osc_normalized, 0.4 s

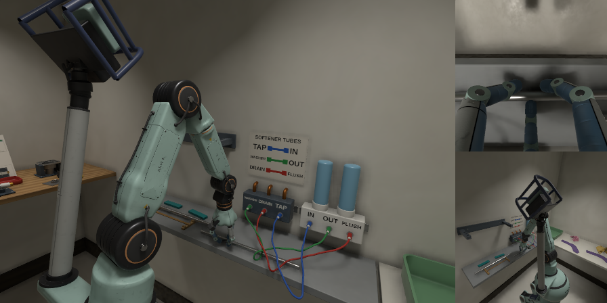R 346 -49 23, 13 0 -99, 49 87 7, 30, tips 0 -23 146, 20 12 146, -20 11 146. Base. Camera -346 -463 542, 84 51 -19, 52 -85 4

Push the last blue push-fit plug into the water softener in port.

[-0.041, -0.001, -0.005, 0.000, 0.000, 0.000, 0.58, 0.000, 0.000, 0.000, 0.000, 0.000, 0.000, 0.000, 0.000, 0.000, 0.000, 0.000, 0.000]
